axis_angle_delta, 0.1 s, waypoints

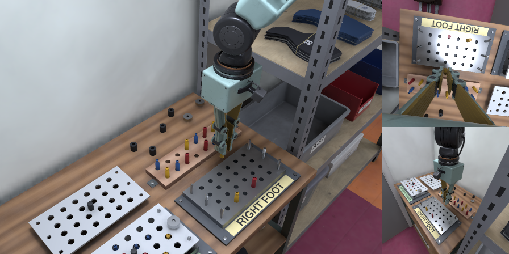R 719 468 954, 2 1 -100, -20 98 1, 10. Base. Camera 153 949 1688, 61 -41 -68, -54 -84 1

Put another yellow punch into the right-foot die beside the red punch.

position: -2.6 -2.2 0.7; rotation: -0.37 0.84 -0.39 1.3; gripper: 0.8
base: 0.0 0.0 0.0
